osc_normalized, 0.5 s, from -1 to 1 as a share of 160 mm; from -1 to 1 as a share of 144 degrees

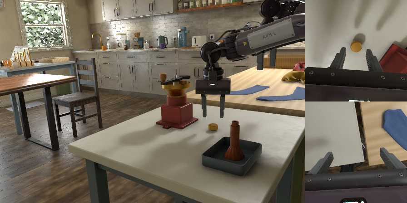R 416 -154 996, 0 0 -100, 0 -100 0, 110. L 480 128 860, -1 0 -100, 90 44 0, 46. Base. Camera 21 873 1127, 69 -68 -24, -71 -70 -6

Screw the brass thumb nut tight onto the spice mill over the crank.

[0.003, -0.001, -0.001, 0.000, 0.000, 0.000, -1.00, 0.005, 0.000, -0.040, 0.000, 0.000, 0.003, 0.16, 0.000, 0.000, 0.000]
